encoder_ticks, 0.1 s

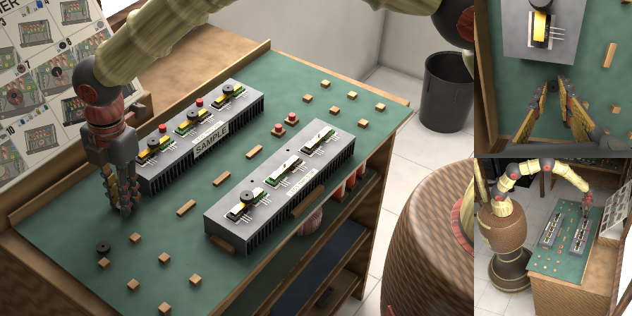R joints 33 36 30 69 1 45 -77, 605 -365 36, 0 0 -100, -69 72 0, 23. Torso joints 213. Base. Camera 616 502 890, -20 -72 -67, -96 28 -2
2419,2457,2388,2832,2055,2560,1176,23,213,0,0,2048

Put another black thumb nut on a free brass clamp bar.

2419,2451,2385,2834,2054,2566,1176,0,213,0,0,2048
